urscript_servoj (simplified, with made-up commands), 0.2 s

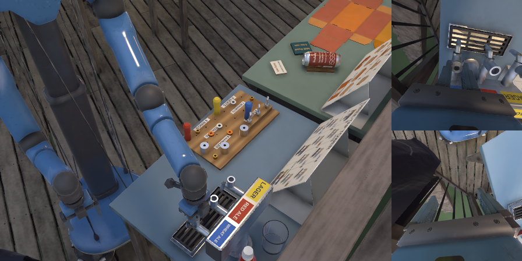R joints -7 9 104 0 -113 7, 478 -165 150, 0 0 -100, 0 100 0, 94. L joints -7 58 34 0 -92 23, 720 138 222, 0 0 -100, -27 96 0, 26. Torso joints 833. Base. Camera 1244 -154 1341, -56 33 -76, 54 84 -4
right: servoj([-0.1268, 0.1587, 1.8116, -0.0001, -1.9703, 0.1270])
right: rq_move(0)
left: servoj([-0.1183, 1.0104, 0.5853, 0.0045, -1.5971, 0.3956])
left: rq_move(186)
set_torso([0.833])
set_base([0.000, 0.000, 0.0000])

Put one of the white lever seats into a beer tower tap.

left: servoj([-0.1184, 1.0084, 0.5807, 0.0045, -1.5908, 0.3953])
left: rq_move(153)
set_base([0.000, 0.000, -0.0001])
